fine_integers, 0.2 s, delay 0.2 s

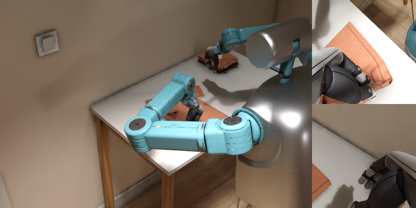R 598 -210 114, 0 0 -100, 94 -35 0, 36, tips 15 21 124, 21 72 126, 4 73 125. L 425 97 43, -2 35 -94, -3 94 35, 0, tips 15 -38 125, 22 -50 126, 4 -45 125. Base. Camera -419 1008 1097, 60 -52 -60, -66 -75 0
59815,-21046,11361,-25743,-17963,-64,3642,1528,2112,12429,2086,7228,12567,395,7278,12548,42488,9713,4297,435,-30819,-5520,0,1543,-3834,12491,2152,-5014,12562,378,-4472,12461,0,0,0

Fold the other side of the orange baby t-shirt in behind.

59821,-21051,11367,-25735,-17963,-74,3618,1520,2123,12429,2082,7246,12581,395,7272,12552,42611,8294,4112,430,-29791,-9632,0,2103,-7871,10248,1744,-2189,10953,593,-3292,11702,-10,-13,0
